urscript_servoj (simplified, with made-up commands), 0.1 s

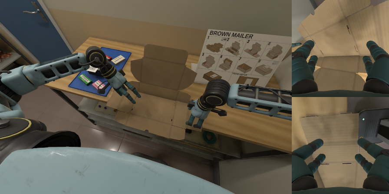R joints 96 45 -114 121 81 -70 -99, 388 -139 912, 4 0 -100, -100 6 -4, 65, tips 19 -40 126, 19 41 127, -19 40 125, -19 -41 127. L joints 48 72 -56 122 -82 72 107, 387 189 971, -3 -47 -88, 42 79 -44, 105, tips 18 60 131, 19 -60 131, -19 -60 131, -19 60 131. Torso joints 739. Base. Head 17 57. Camera 120 20 1425, 52 15 -84, 29 -96 0
right: servoj([1.6699, 0.7779, -1.9918, 2.1061, 1.4094, -1.2265, -1.7355])
right: rq_move(106)
right: set_thumb([0.019, -0.040, 0.126])
right: set_index([0.019, 0.041, 0.127])
right: set_middle([-0.019, 0.040, 0.125])
right: set_ring([-0.019, -0.041, 0.127])
left: servoj([0.8337, 1.2633, -0.9702, 2.1266, -1.4294, 1.2619, 1.8668])
left: rq_move(16)
left: set_thumb([0.018, 0.060, 0.131])
left: set_index([0.019, -0.060, 0.131])
left: set_middle([-0.019, -0.060, 0.131])
left: set_ring([-0.019, 0.060, 0.131])
set_torso([0.739])
set_base([0.000, 0.000, 0.0000])
set_head([0.2912, 1.0003])

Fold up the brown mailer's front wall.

right: servoj([1.6973, 0.7068, -1.9841, 2.2417, 1.3540, -1.2516, -1.4631])
right: rq_move(124)
right: set_thumb([0.019, -0.036, 0.119])
right: set_index([0.019, 0.037, 0.119])
right: set_middle([-0.019, 0.036, 0.119])
right: set_ring([-0.019, -0.036, 0.119])
left: servoj([0.9356, 1.0469, -1.0754, 2.1702, -1.7327, 1.4651, 2.3759])
left: rq_move(0)
left: set_thumb([0.018, 0.065, 0.131])
left: set_index([0.019, -0.065, 0.131])
left: set_middle([-0.019, -0.066, 0.131])
left: set_ring([-0.019, 0.066, 0.131])
set_torso([0.737])
set_base([0.000, 0.000, -0.0002])
set_head([0.2899, 1.0000])
